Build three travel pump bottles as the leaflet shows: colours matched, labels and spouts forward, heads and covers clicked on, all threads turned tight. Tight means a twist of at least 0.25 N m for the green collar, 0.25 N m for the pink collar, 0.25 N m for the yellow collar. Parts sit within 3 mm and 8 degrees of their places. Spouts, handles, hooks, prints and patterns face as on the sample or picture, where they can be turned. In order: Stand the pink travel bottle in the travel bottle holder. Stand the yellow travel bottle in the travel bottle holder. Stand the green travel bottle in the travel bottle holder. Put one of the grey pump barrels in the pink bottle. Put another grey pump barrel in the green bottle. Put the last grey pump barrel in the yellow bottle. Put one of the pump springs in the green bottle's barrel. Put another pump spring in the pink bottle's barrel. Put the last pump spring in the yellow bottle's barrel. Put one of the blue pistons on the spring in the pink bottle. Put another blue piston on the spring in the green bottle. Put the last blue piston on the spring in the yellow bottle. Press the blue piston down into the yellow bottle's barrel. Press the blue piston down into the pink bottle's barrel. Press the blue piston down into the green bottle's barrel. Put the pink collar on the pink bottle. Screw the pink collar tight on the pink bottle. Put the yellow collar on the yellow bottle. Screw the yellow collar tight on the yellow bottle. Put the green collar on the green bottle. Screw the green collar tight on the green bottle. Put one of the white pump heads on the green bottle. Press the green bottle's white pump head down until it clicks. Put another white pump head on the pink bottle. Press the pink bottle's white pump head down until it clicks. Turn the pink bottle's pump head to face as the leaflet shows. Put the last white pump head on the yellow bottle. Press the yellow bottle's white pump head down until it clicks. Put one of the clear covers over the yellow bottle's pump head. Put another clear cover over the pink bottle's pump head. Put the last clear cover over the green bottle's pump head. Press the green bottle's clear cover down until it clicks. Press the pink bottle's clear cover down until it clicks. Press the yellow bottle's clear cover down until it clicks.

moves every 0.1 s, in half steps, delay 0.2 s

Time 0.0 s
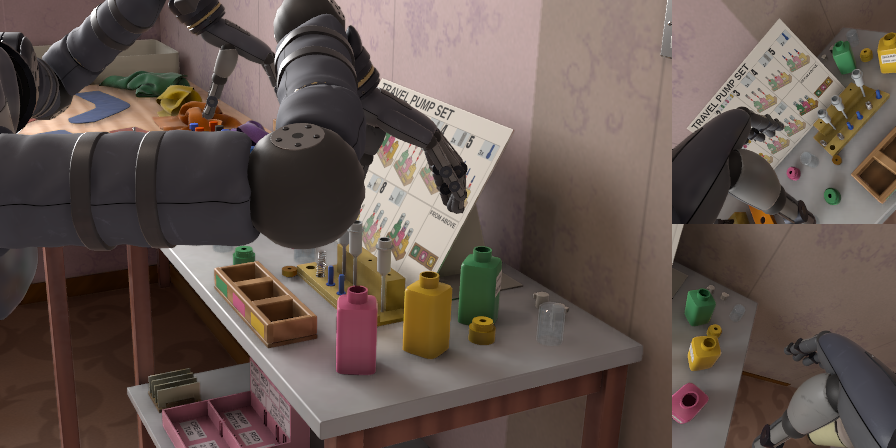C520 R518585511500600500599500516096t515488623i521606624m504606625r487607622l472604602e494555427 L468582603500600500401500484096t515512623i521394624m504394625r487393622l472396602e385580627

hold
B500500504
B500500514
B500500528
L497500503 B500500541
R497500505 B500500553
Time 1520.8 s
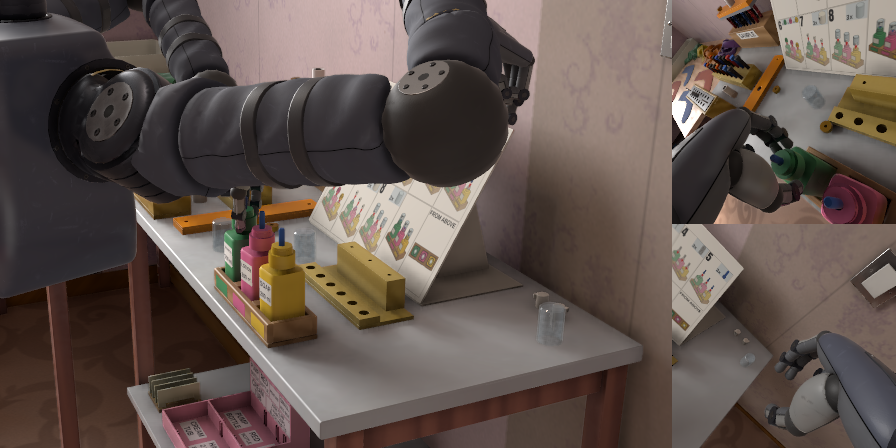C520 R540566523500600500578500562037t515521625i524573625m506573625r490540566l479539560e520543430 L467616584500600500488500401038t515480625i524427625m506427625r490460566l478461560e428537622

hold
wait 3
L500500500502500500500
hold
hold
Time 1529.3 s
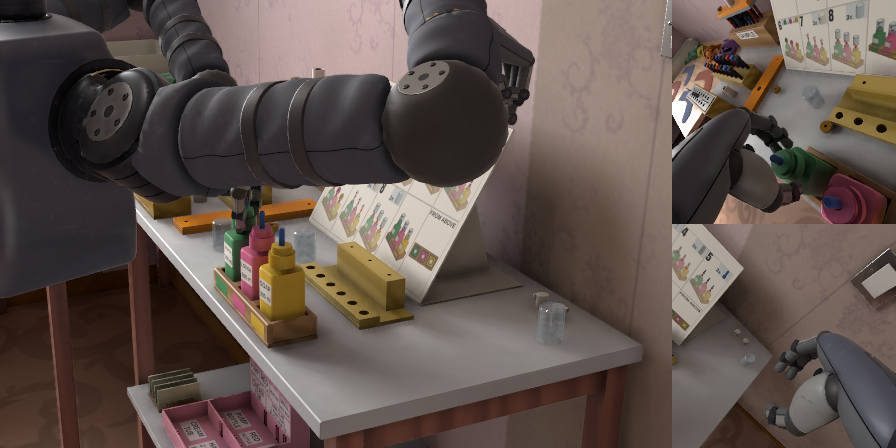C520 R540566523500600500578500562037t515521625i524573625m506573625r490540566l479539560e520543430 L467616584500600500489500401038t515480625i524427625m506427625r490460566l478461560e428538622

hold
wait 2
L498498499502500500500
hold
hold
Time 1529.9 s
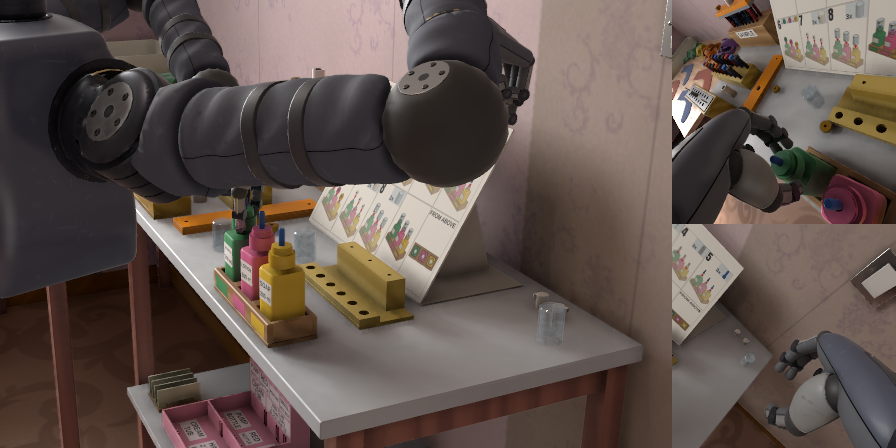C520 R540566523500600500578500562037t515521625i524573625m506573625r490540566l479539560e520543430 L467616584500600499489499401038t515480625i524427625m506427625r490460566l478461560e427538622

hold
L500500500
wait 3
L500502500
hold
L500500500
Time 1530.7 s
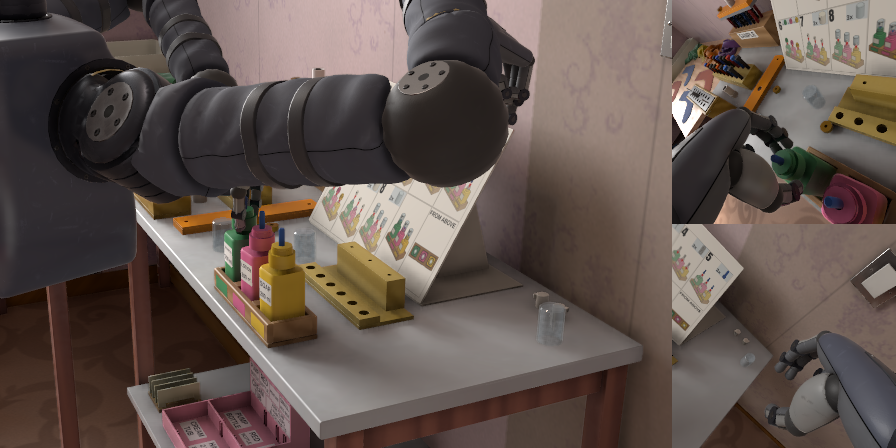C520 R540566523500600500578500562037t515521625i524573625m506573625r490540566l479539560e520543430 L467616584500600500489500401038t515480625i524427625m506427625r490460566l478461560e428537622

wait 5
L500498502
hold
hold
hold
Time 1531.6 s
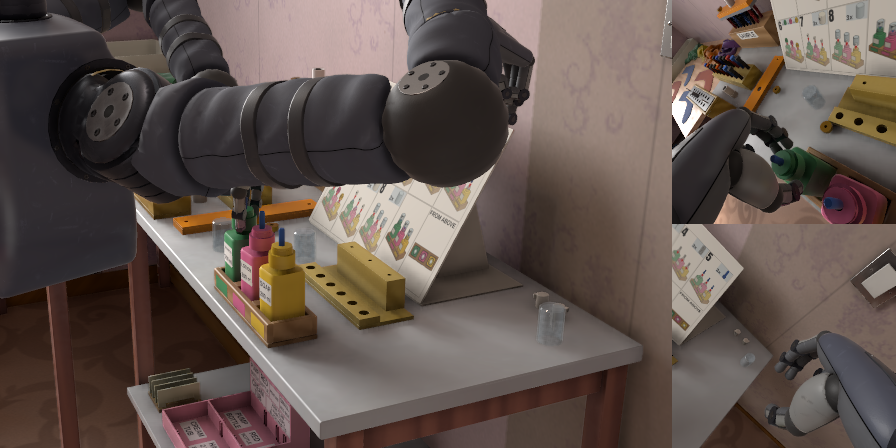C520 R540566523500600500578500562037t515521625i524573625m506573625r490540566l479539560e520543430 L467616584500600500489500401038t515480625i524427625m506427625r490460566l478461560e428537622

hold
hold
hold
L498502499
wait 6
L502498500
L502498500499500502500
hold
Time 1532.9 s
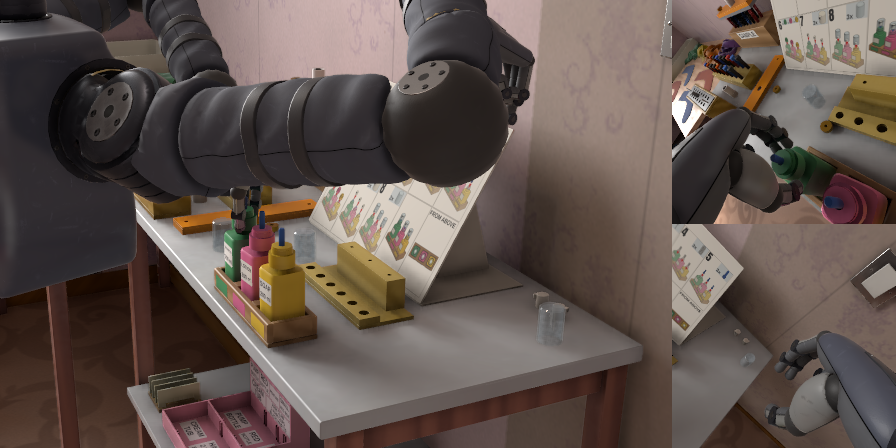C520 R540566523500600500578500562037t515521625i524573625m506573625r490540566l479539560e520543430 L467616584500600500489500401038t515480625i524427625m506427625r490460566l478461560e428538622

L500500500500500500500
hold
L498500500
hold
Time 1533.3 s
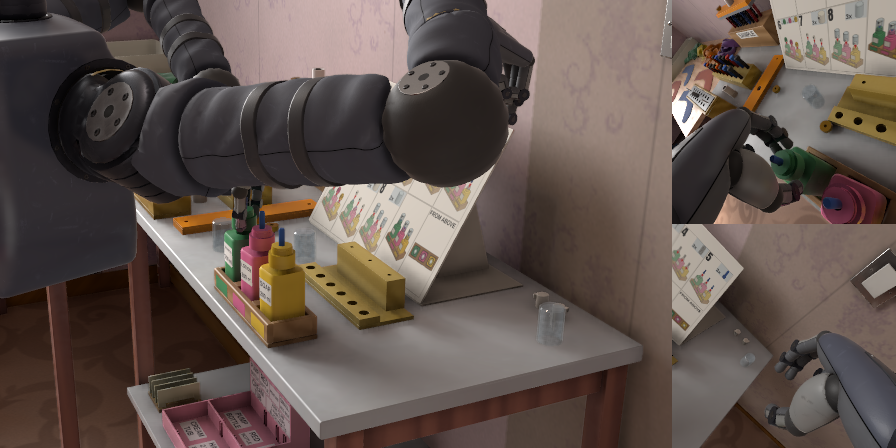C520 R540566523500600500578500562037t515521625i524573625m506573625r490540566l479539560e520543430 L467616584500600500489500401038t515480625i524427625m506427625r490460566l478461560e428538622

hold
hold
L499502502501500498500
hold
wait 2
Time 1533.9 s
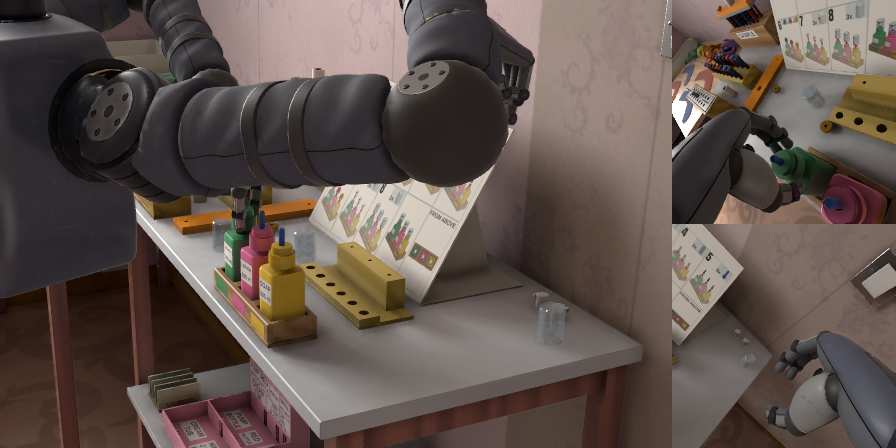C520 R540566523500600500578500562037t515521625i524573625m506573625r490540566l479539560e520543430 L467616584500600500489500401038t515480625i524427625m506427625r490460566l478461560e428538622

hold
hold
L500498498
L500498498499500502500
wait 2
L500500500
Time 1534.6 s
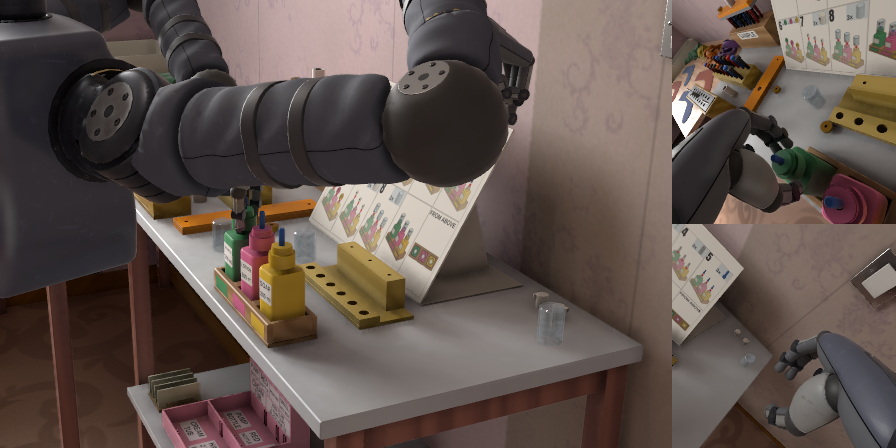C520 R540566523500600500578500562037t515521625i524573625m506573625r490540566l479539560e520543430 L467616584500600500489500401038t515480625i524427625m506427625r490460566l478461560e428538622

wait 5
L500500500500500498500
hold
hold
hold
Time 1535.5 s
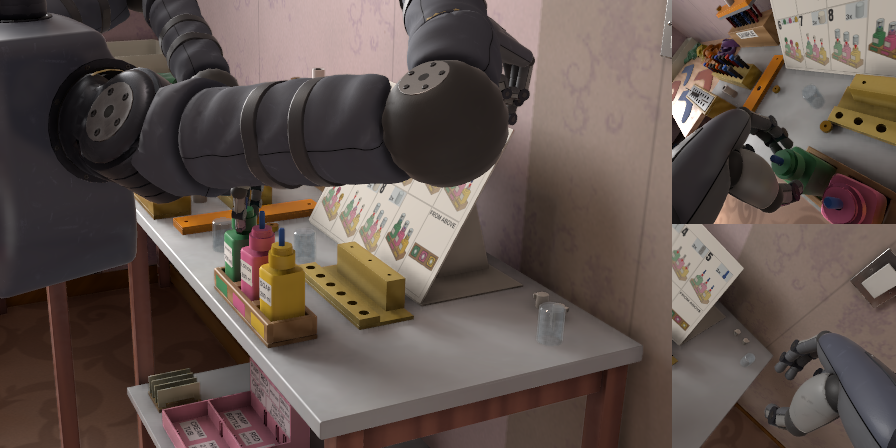C520 R540566523500600500578500562037t515521625i524573625m506573625r490540566l479539560e520543430 L467616584500600500489500401038t515480625i524427625m506427625r490460566l478461560e428538622

hold
L500502500502500500500
hold
hold
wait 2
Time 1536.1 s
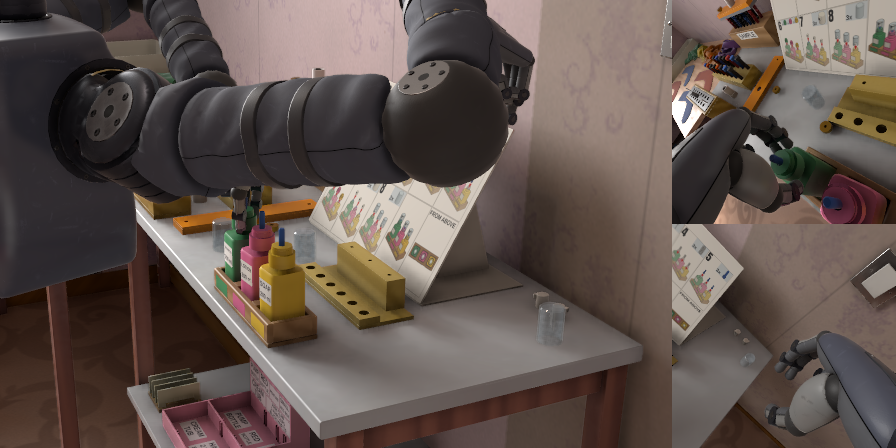C520 R540566523500600500578500562037t515521625i524573625m506573625r490540566l479539560e520543430 L467616584500600500489500401038t515480625i524427625m506427625r490460566l478461560e428538622

hold
L498498500
hold
L500498502
L500498502499500502500
hold
L500500500500500500500
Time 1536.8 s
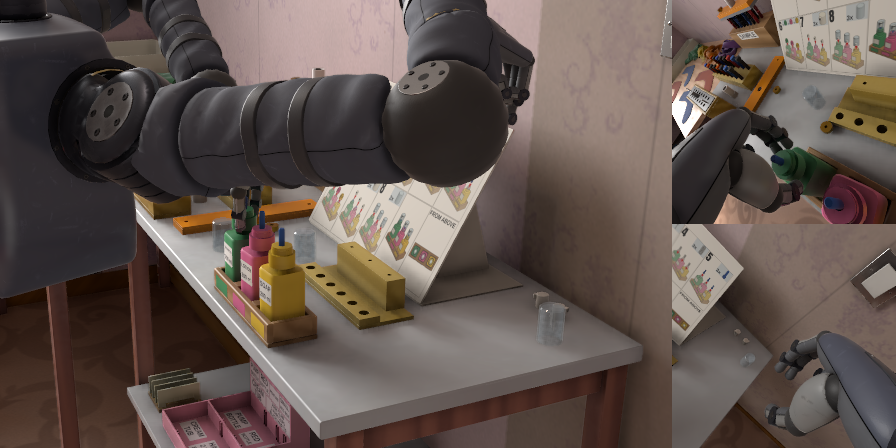C520 R540566523500600500578500562037t515521625i524573625m506573625r490540566l479539560e520543430 L467616584500600500488500401038t515480625i524427625m506427625r490460566l478461560e428538622

hold
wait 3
L500502498
hold
hold
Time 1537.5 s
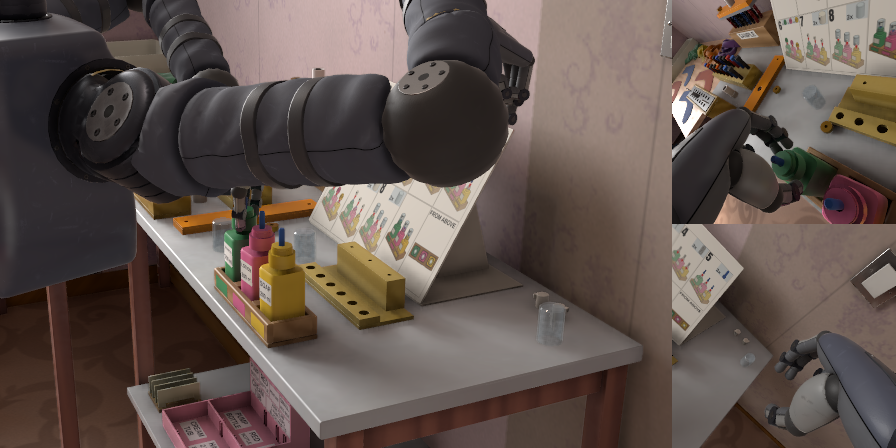C520 R540566523500600500578500562037t515521625i524573625m506573625r490540566l479539560e520543430 L467616584500600500489500401038t515480625i524427625m506427625r490460566l478461560e427538622

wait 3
L498500500501500498500
hold
hold
L500498500
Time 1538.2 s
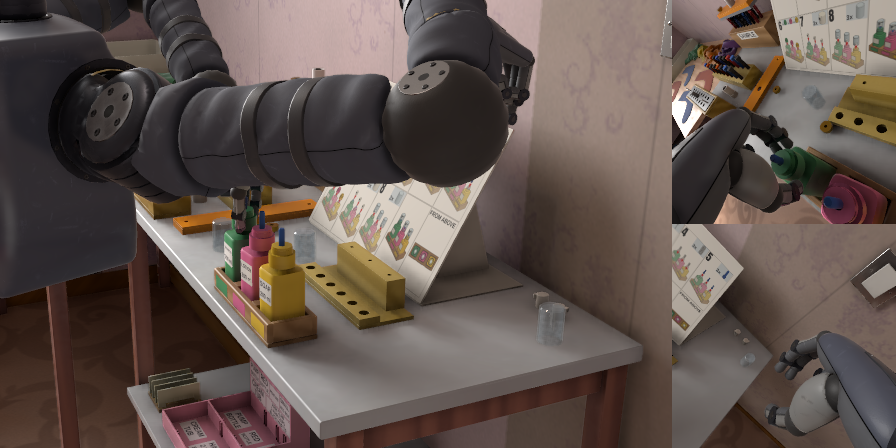C520 R540566523500600500578500562037t515521625i524573625m506573625r490540566l479539560e520543430 L467616584501600501488501401038t515480625i524427625m506427625r490460566l478461560e428538622

hold
hold
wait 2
L500500500499500502500
hold
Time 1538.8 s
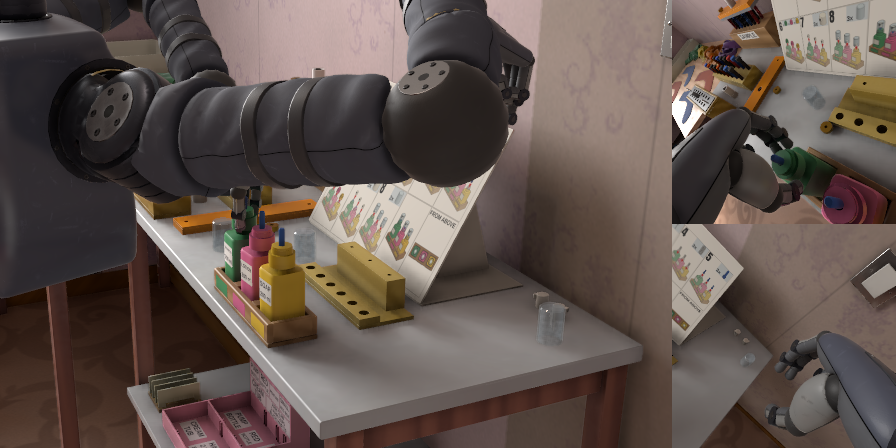C520 R540566523500600500578500562037t515521625i524573625m506573625r490540566l479539560e520543430 L467616584501600501489501401038t515480625i524427625m506427625r490460566l478461560e428538622

L500500502
hold
hold
hold
hold
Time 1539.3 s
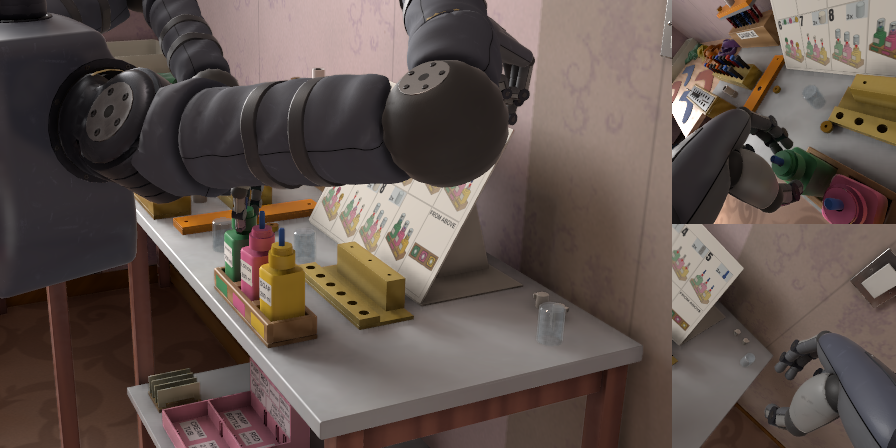C520 R540566523500600500578500562037t515521625i524573625m506573625r490540566l479539560e520543430 L467616584500600500489500401038t515480625i524427625m506427625r490460566l478461560e428538622

hold
L500500498
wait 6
L500500500500500498500
hold
hold
hold
hold
hold
L498500500500500502500
hold
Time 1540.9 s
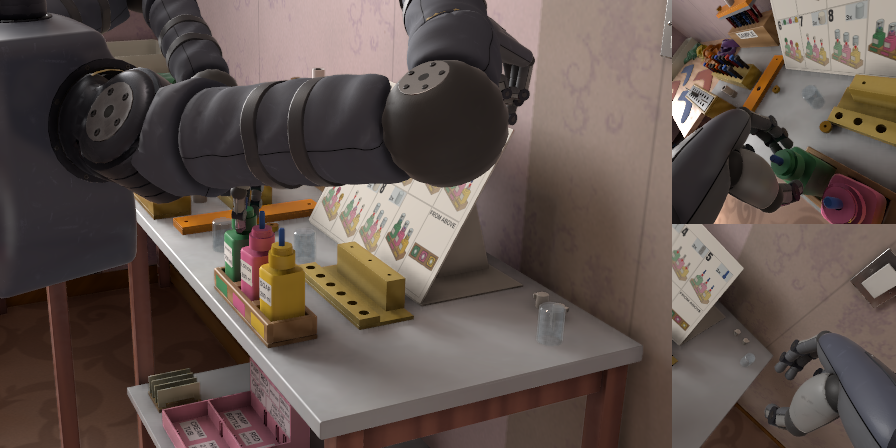C520 R540566523500600500578500562037t515521625i524573625m506573625r490540566l479539560e520543430 L467616584501600500488500401038t515480625i524427625m506427625r490460566l478461560e428538622

hold
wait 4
L502500501
hold
L500500500
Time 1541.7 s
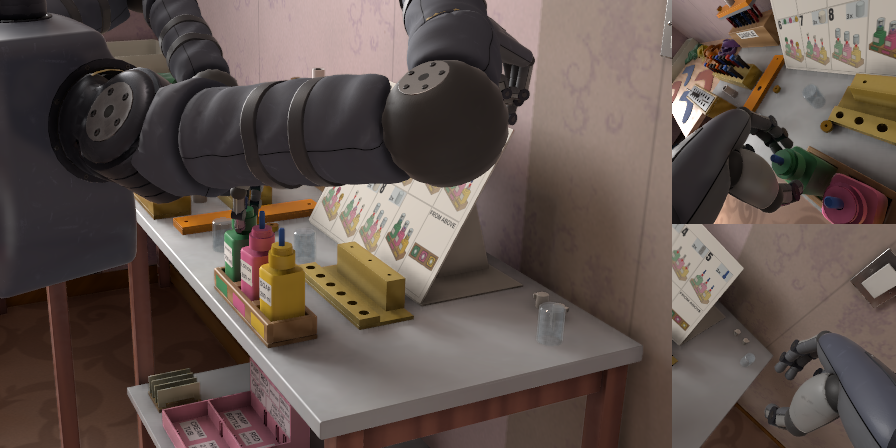C520 R540566523500600500578500562037t515521625i524573625m506573625r490540566l479539560e520543430 L467616584500600500488500401038t515480625i524427625m506427625r490460566l478461560e428538622

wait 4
L498500500500500498500
hold
hold
hold
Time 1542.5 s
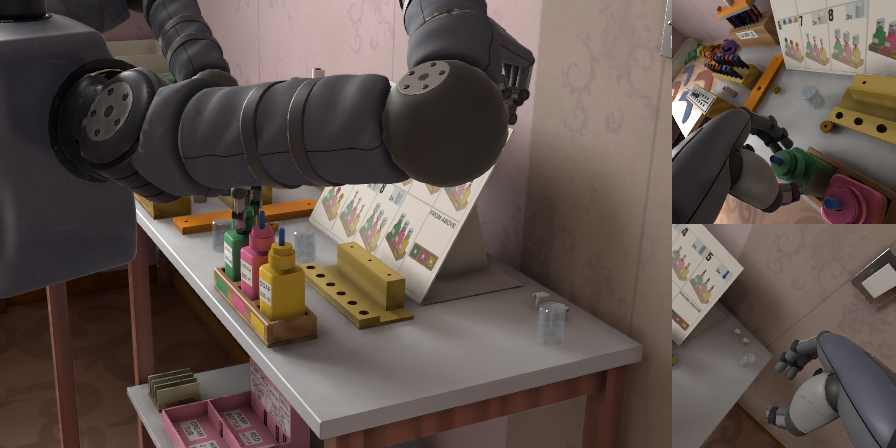C520 R540566523500600500578500562037t515521625i524573625m506573625r490540566l479539560e520543430 L467616584500600500488500401038t515480625i524427625m506427625r490460566l478461560e427538622

hold
L500498498
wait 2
L500500500
hold
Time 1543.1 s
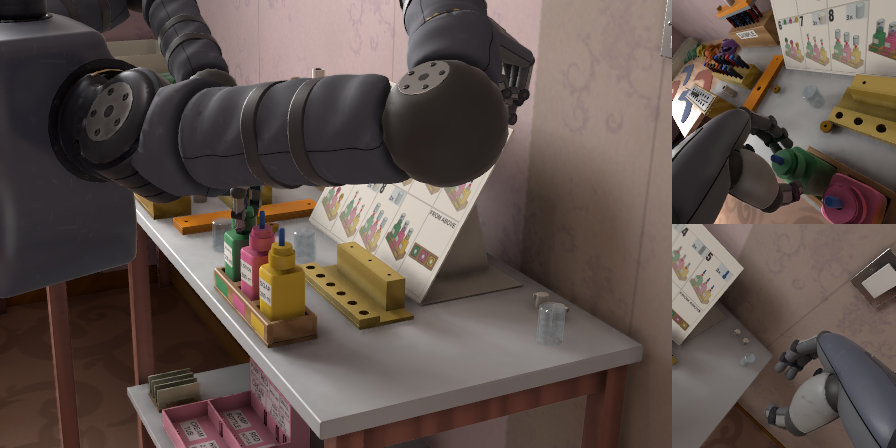C520 R540566523500600500578500562037t515521625i524573625m506573625r490540566l479539560e520543430 L467616584501600500488500401038t515480625i524427625m506427625r490460566l478461560e427538622

hold
hold
L500500500
L500500500500498502500
L500500502
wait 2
L500500500
hold
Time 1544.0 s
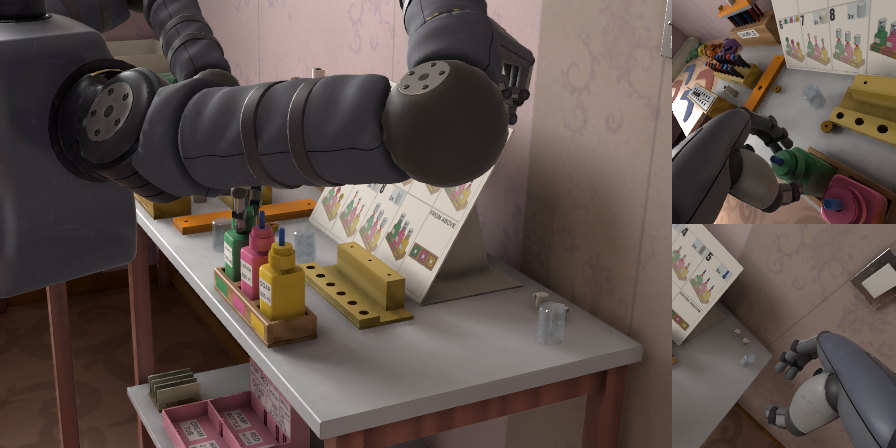C520 R540566523500600500578500562037t515521625i524573625m506573625r490540566l479539560e520543430 L467616584500600500489500401038t515480625i524427625m506427625r490460566l478461560e428538622

hold
hold
hold
L498500499502502500500
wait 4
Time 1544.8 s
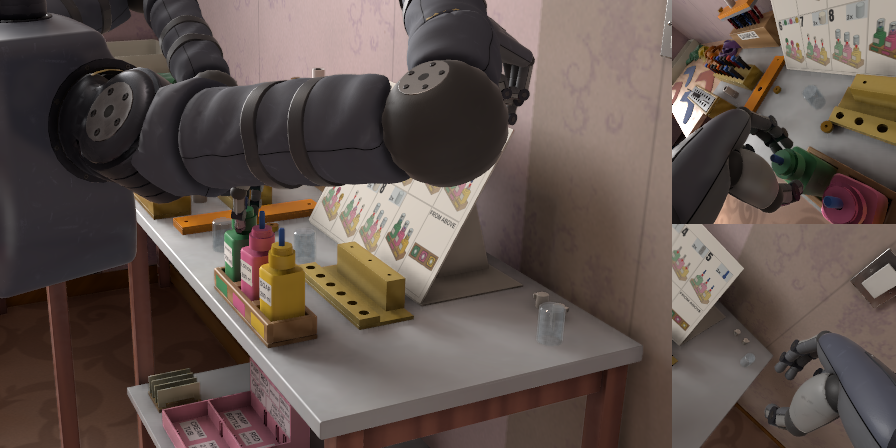C520 R540566523500600500578500562037t515521625i524573625m506573625r490540566l479539560e520543430 L467616584500600501488501401038t515480625i524427625m506427625r490460566l478461560e428538622

hold
L500500500498500499500
L500500502
hold
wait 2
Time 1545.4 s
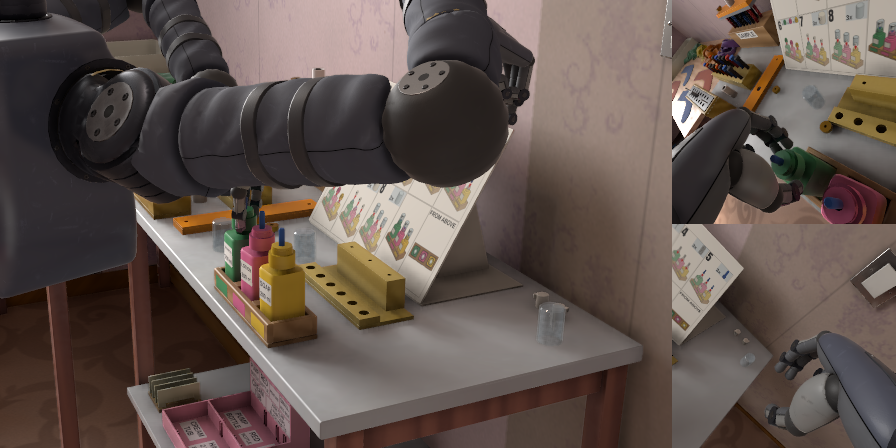C520 R540566523500600500578500562037t515521625i524573625m506573625r490540566l479539560e520543430 L467616584500600500488500401038t515480625i524427625m506427625r490460566l478461560e427538622

hold
hold
L500500498
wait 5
L500500500500500502500
hold
hold
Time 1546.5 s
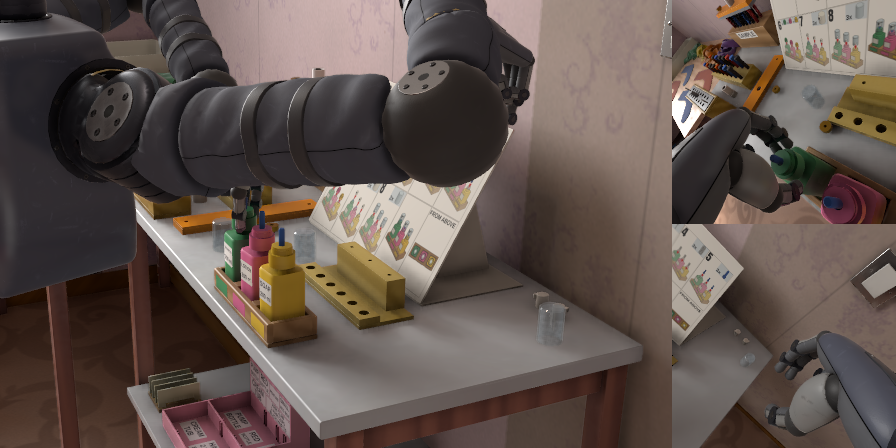C520 R540566523500600500578500562037t515521625i524573625m506573625r490540566l479539560e520543430 L467616584500600500489500401038t515480625i524427625m506427625r490460566l478461560e428538622

hold
L499500502
hold
hold
hold
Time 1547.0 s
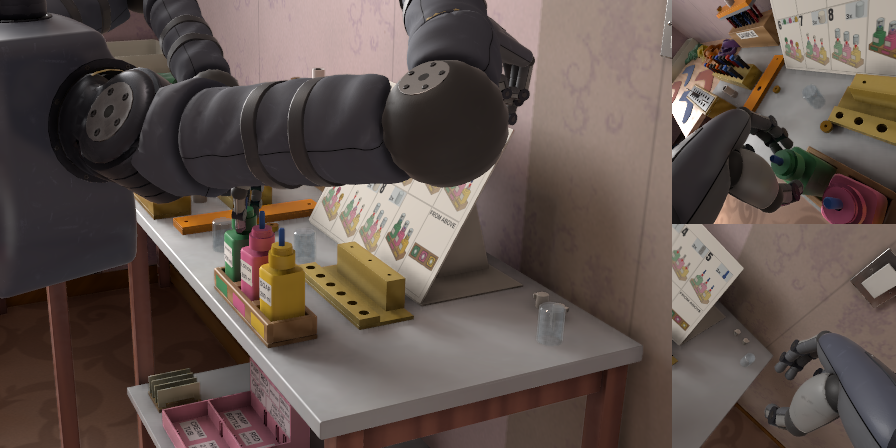C520 R540566523500600500578500562037t515521625i524573625m506573625r490540566l479539560e520543430 L467616584500600500489500401038t515480625i524427625m506427625r490460566l478461560e428538622

hold
hold
L500498500
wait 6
L500500498
hold
hold
hold
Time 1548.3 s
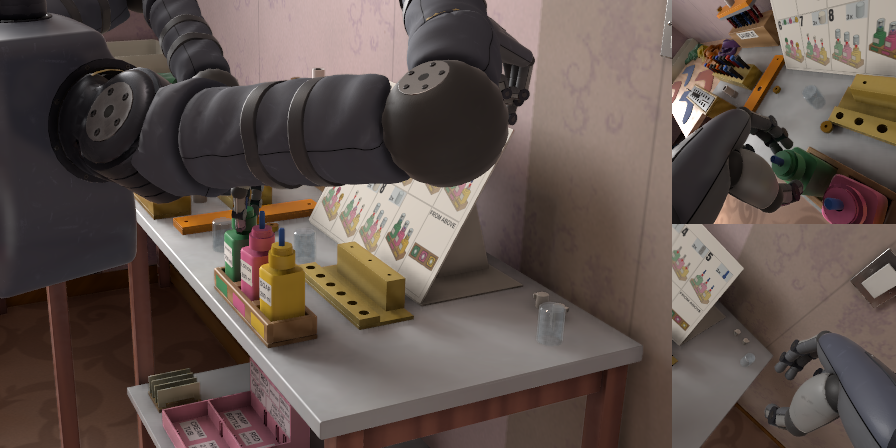C520 R540566523500600500578500562037t515521625i524573625m506573625r490540566l479539560e520543430 L467616584500600500489500401038t515480625i524427625m506427625r490460566l478461560e428538622

hold
L498500500
L498502500
L498502500500500498500
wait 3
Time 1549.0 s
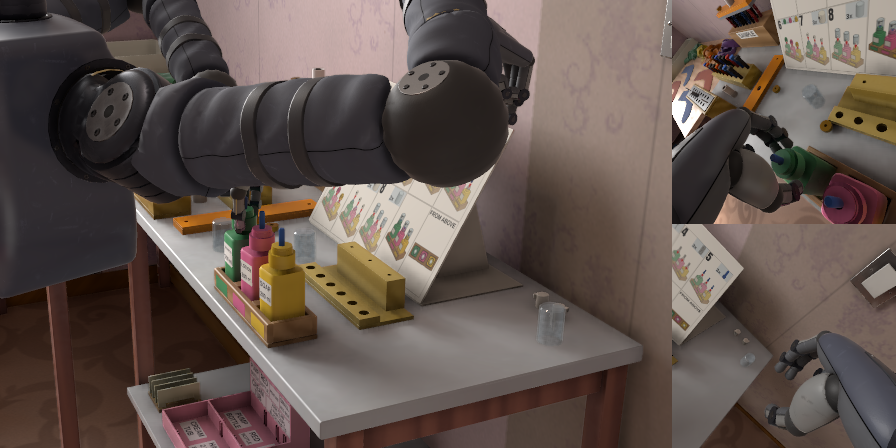C520 R540566523500600500578500562037t515521625i524573625m506573625r490540566l479539560e520543430 L467616584500600500488500401038t515480625i524427625m506427625r490460566l478461560e428538622

hold
L502498501
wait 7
L498500499
hold
hold
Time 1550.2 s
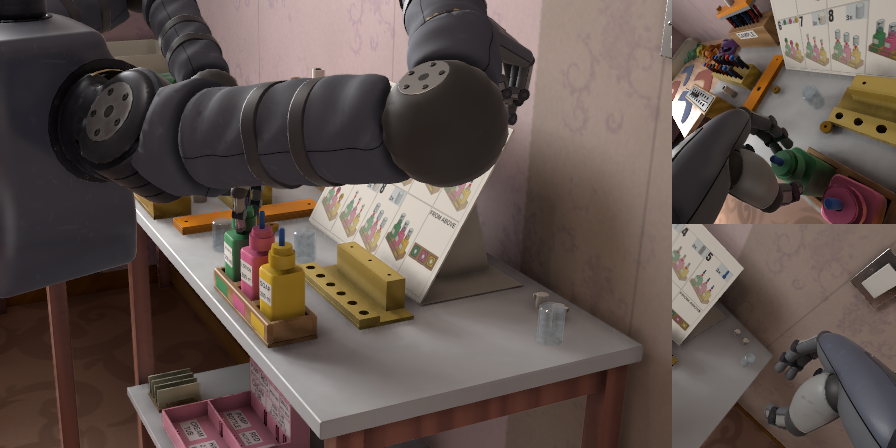C520 R540566523500600500578500562037t515521625i524573625m506573625r490540566l479539560e520543430 L467616584500600500488500401038t515480625i524427625m506427625r490460566l478461560e427538622

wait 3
L500500500502500501500
L502500501
hold
hold
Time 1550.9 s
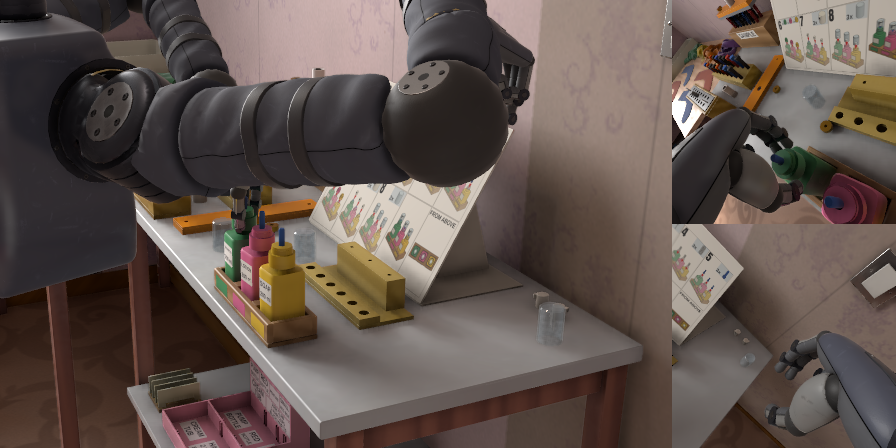C520 R540566523500600500578500562037t515521625i524573625m506573625r490540566l479539560e520543430 L467616584500600500488500401038t515480625i524427625m506427625r490460566l478461560e428538622

hold
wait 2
L498498499498500500500
L498498499498500499500
L498500500
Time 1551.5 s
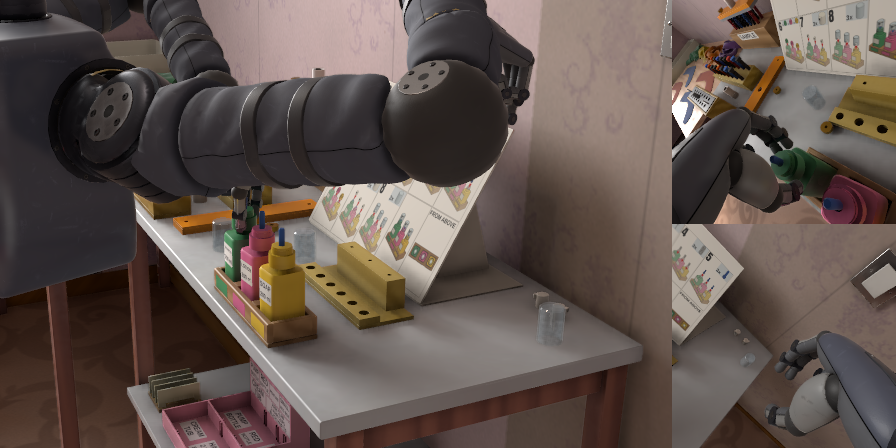C520 R540566523500600500578500562037t515521625i524573625m506573625r490540566l479539560e520543430 L467616584500600501488501401038t515480625i524427625m506427625r490460566l478461560e428538622

hold
hold
hold
hold
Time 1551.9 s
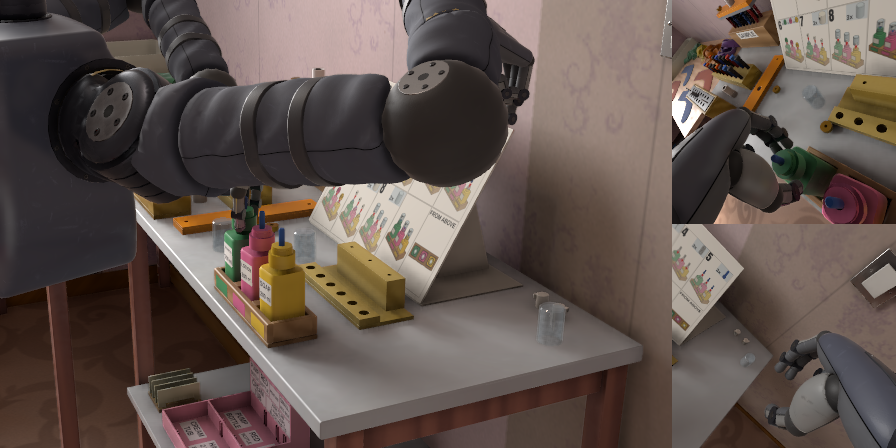C520 R540566523500600500578500562037t515521625i524573625m506573625r490540566l479539560e520543430 L467616584500600500488500401038t515480625i524427625m506427625r490460566l478461560e427538623

hold
L500500500
L502500500500500502500
hold
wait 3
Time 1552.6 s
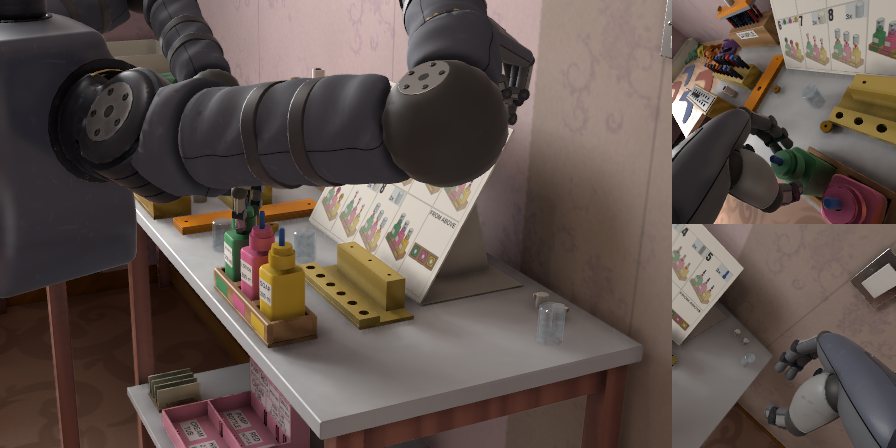C520 R540566523500600500578500562037t515521625i524573625m506573625r490540566l479539560e520543430 L467616584499600500488500401038t515480625i524427625m506427625r490460566l478461560e428538622

hold
L498500500
L498500500500500498500e499492496
Le499490496
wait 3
